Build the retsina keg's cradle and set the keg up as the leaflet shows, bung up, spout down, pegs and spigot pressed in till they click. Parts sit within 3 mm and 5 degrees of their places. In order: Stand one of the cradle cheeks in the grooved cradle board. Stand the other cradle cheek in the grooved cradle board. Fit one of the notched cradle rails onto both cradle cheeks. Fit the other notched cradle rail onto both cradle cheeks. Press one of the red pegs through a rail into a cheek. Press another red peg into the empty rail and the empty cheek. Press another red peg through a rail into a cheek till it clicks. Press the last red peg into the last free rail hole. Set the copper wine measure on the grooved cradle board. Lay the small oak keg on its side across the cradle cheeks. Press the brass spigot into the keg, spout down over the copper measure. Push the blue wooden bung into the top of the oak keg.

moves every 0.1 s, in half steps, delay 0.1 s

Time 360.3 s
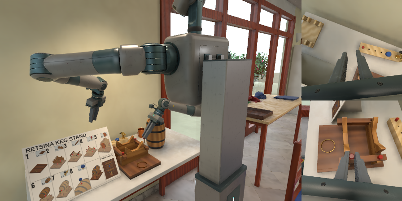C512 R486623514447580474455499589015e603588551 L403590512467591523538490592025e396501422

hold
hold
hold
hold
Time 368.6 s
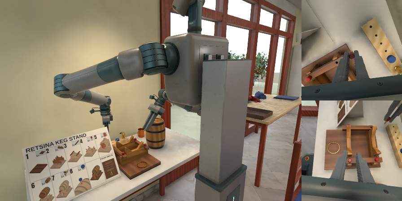C512 R489607514450582472452500588025e597585557 L425625519499600501469499595015e403523446

L576506438e499512479
L549528462498494499500e504518495
L524530483
hold
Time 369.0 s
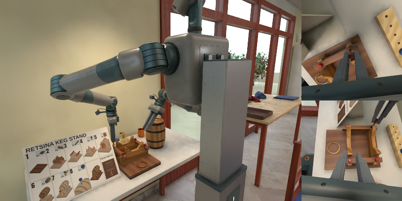C512 R489607514450582472452500588025e597584557 L436626510500600501464499593015e402524440

L504506498
hold
hold
hold
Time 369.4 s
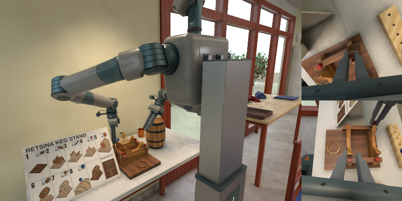C512 R489607514450582472452500588025e597585557 L436628510500600500464500593015e402525441

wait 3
L500500500498500499500
L498504499
L498508499
L501510498
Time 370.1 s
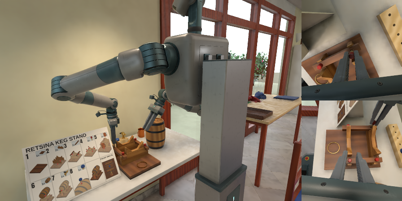C512 R489607514450582472452500588025e597585557 L436628510500600500464500593015e402525441

L504512498
L504512498
L504514498
L501514498
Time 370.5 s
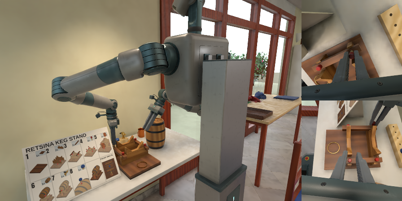C512 R489607514450582472452500588025e597585557 L436630510501600500464501593015e402526441

L501514498
L501514498
L501516498
L501516498
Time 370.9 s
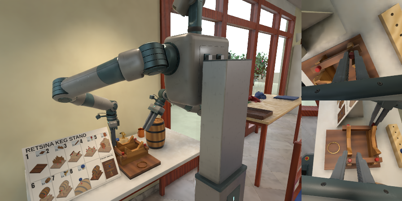C512 R489607514450582472452500588025e597585557 L436632510501600500464500593015e403528441

L501516498
L501516498
L501520498
L501522498
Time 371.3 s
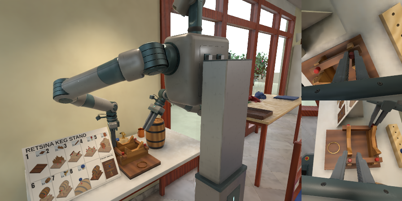C512 R489607514450582472452500588025e597585557 L436634510501600500464500593015e403528441

L501524498
L501520498
hold
L501510498
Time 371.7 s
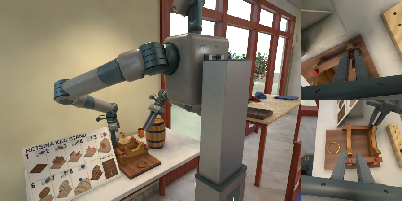C512 R489607514450582472452500588025e597585557 L436636510501600500464501593015e404530442

L501506498
L501504498
hold
hold
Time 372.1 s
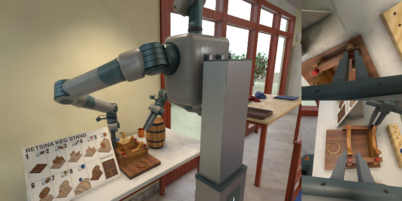C512 R489607514450582472452500588025e597585557 L436636510501600500464500593015e404530442

hold
R492486516497518497500 L501500498500500500510
R481474536494540495508 L502498501
R466464560492560491500
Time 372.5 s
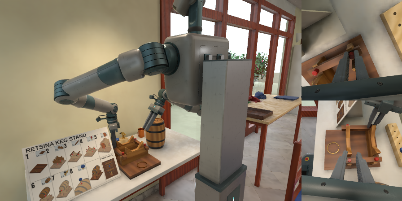C512 R488606515449582474455501589027e597585557 L436636510501600500464500593015e404530442

R455460577492572488509 L502494501
R447460593493578484500 L499466502
R442462602494580482508e403486498 L493434505
R441466607495580481500e399460531 L469412513494498501500
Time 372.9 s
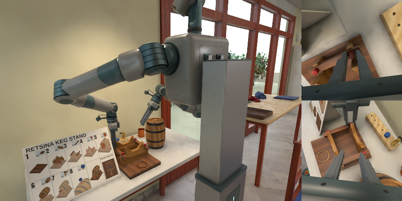C512 R482601525447584487485507599042e589586554 L436635510501600500464501593025e404529442

R441470610497580482508e400432563 L439412520491496498500
R443478614498580480500e401412579 L406436511490496500500
R446486616501580480509e403402583 L383464495
R449494616504582480500e407396576 L371492474500500500500
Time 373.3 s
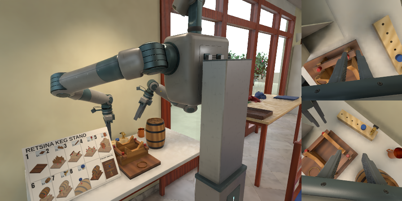C512 R472597544457590508534508594066e574579561 L426622513501600496463504593025e401521442

R455502615507582482509e411394567 L370508463507502501500
R460512612508582484500e416394555 L383510463
R467524613513580485511e419398545 L403506473507504504500
R477540610515580489500e425408532 L439500486
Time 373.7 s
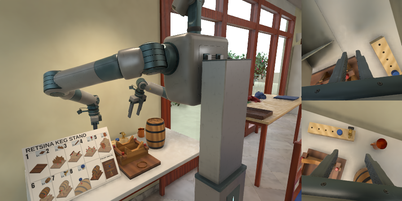C512 R464598562474593526571500571086e559563572 L406623508501600498463502593025e399519433

R488554609518580491509e429420520 L468498495503502503500
R499572602519580495500e437434508 L490498500
R508586594523580501500e439448496
R521600582525578505500e445466486
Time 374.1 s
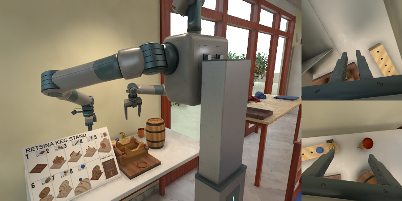C512 R462607578494591541594491534096e548549576 L400623507500600500464500593025e399518430

R531610572526576509500e451484475
R542618563524574512500e461512463
R548620555523570513500e464524455
R547606544518562512500e470532452
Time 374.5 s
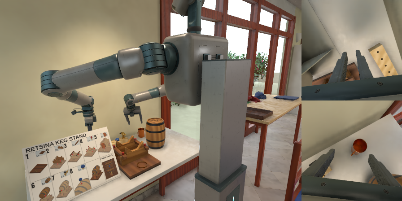C512 R465622589509585551600492497096e540546573 L400623507500600500464500593025e399518430

R540588533514552511500e473532454
R528556520509534508500
hold
hold
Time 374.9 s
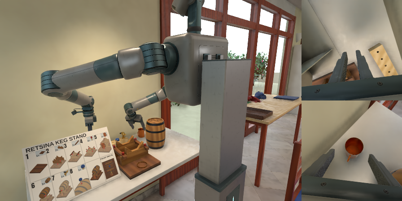C512 R471638595521581554594499465096e537550567 L400623507500600500464500593025e399518430

R506500499500502503500
hold
R503498500
R503502503500502500500
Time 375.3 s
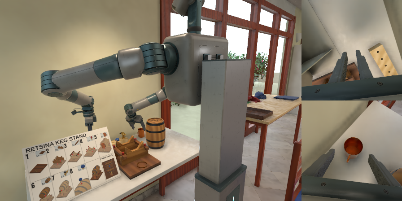C512 R472639595521581554593500464096e537551566 L400623507500600500464500593025e399518430

R509524515498506499500
R517548530498510499500
R524568543
R524572546500506500500
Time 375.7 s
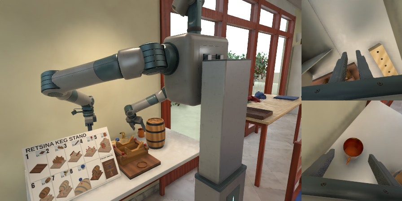C512 R473643598523582553592499461096e536552564 L400623507500600500464500593025e399518430

R522558536
R517538524500500503460
R508516512500500503460
R506506505500500503460
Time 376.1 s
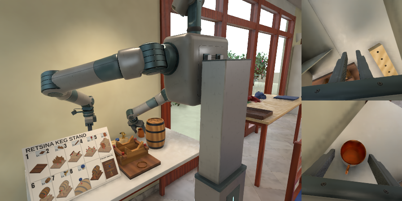C512 R475652603524582552591499459078e534556560 L400623507500600500464500593025e399518430

R504500501500500500460
R503500500500500500490
R503500500500500500490
R503500500500500500490
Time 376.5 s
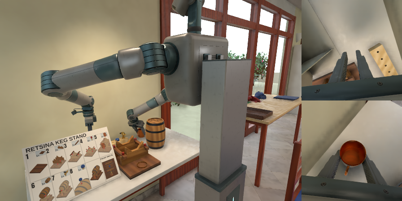C512 R476653604524582553591500459057e534556559 L400623507500600500464500593025e399518430

hold
R503494500500498500500
R496470492498486499500
R488438483497470497500
R475410458494448495500
R466396434492432494500
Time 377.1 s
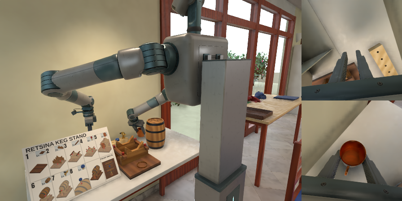C512 R475650603521582554593499464057e537555563 L400624507500600500464500593025e399518430

R462398407489420491500
R464400390489416491500
R469410377486414491500
R474416368487412494500
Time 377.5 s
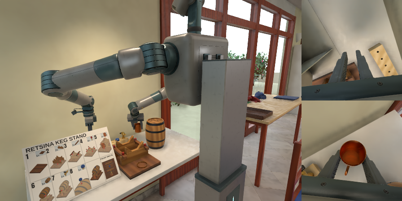C512 R469637594505584555600496497057e544547575 L400623507500600500464500593025e399518430

R482422358485412496500
R490426352486412499500e516448537
R496434347486412499500
R503440345486412501500
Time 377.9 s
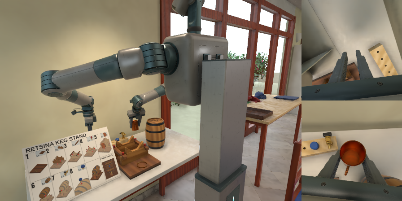C512 R465623570481588545588495547057e548540581 L400623507500600500464500593025e399518430

R510448340486412504500
R515454339486412504500e512468520
R522462337486412507500e507472516
R527468338488412508500e505478512
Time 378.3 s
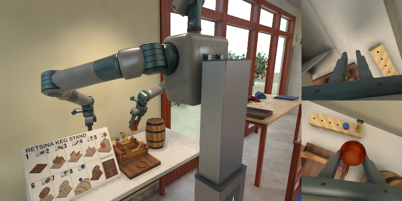C512 R465614546463590525557500582057e550534585 L400623507500600500464500593025e399518430

R534482339490410510500e504486508
R537490341491410511500e500492503
R543504347494410513500e496496499
R548518350494412513500e489502494
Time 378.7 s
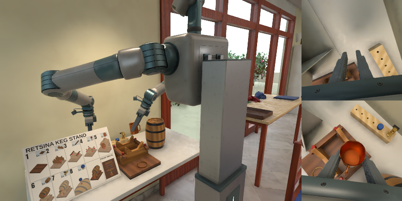C512 R468611525454589504519506598057e551532587 L400623507500600500464500593025e399518430

R551536359496412515500e483508486
R554552365497412516500
R552576380502412517500e491542477
R549598396503416515500e503568468
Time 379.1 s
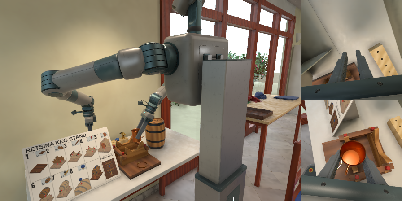C512 R475616500452585477467507594057e549533585 L400623507500600500464500593025e399518430

R543618419504422514500e512584463
R534628443504434511500e515584460
R524616465502454507500e509568464
R512594482502474504500e501548470
